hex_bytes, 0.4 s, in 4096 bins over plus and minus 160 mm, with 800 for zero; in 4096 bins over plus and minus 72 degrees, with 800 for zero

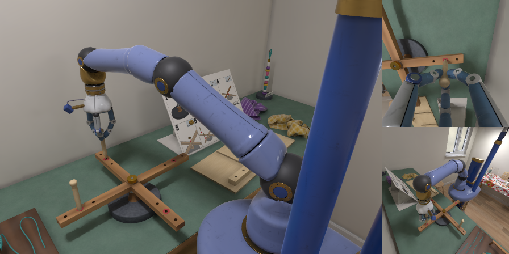R -297 463 812, 0 100 -4, -12 4 99, 7, tips 0 -14 146, 9 6 146, -8 5 145. Base. Camera 1471, 0 47 88, 100 -1 0

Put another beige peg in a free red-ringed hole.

80180B85F800800800D798008008008087F2800800800800800800800
